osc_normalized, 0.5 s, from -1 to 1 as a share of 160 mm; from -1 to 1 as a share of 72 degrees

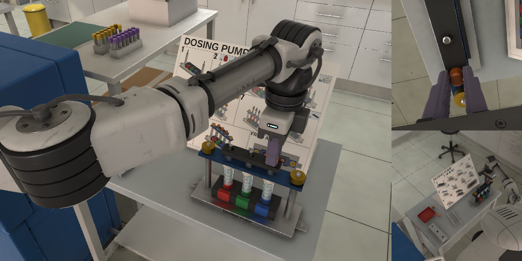R 634 -497 169, -1 -1 -100, 100 3 -2, 17. Base. Camera 167 -597 579, 68 41 -61, 50 -86 -1

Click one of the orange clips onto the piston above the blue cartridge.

[-0.001, 0.000, -0.025, 0.000, 0.000, 0.000, 0.99, 0.000, 0.000, 0.000]
